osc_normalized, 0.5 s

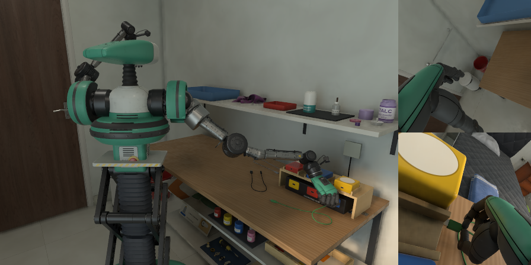R -105 -843 39, 1 -7 -100, -89 -45 2, 0, tips 16 37 107, 20 52 108, 7 44 66, -10 41 59, -22 41 54. L 484 77 625, 0 0 -100, -100 0 0, 96, tips 15 12 123, 21 -106 124, 4 -106 125, -13 -107 122, -28 -104 102. Base. Camera -1098 -319 636, 97 2 -26, 2 -100 -1

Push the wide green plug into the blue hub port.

[-0.005, 0.009, -0.003, 0.000, 0.000, 0.000, 0.99, 0.000, 0.000, 0.000, 0.000, 0.000, 0.000, 0.000, 0.004, 0.009, 0.000, 0.000, 0.010, -0.001, -0.006, 0.005, 0.000, 0.000, 0.000, 0.000, 0.000, 0.000, -1.00, 0.000, 0.000, 0.000, 0.000, 0.000, 0.000, 0.000, 0.000, 0.000, 0.000, 0.000, 0.000, 0.000, 0.000, 0.000, 0.000, 0.000, 0.000]
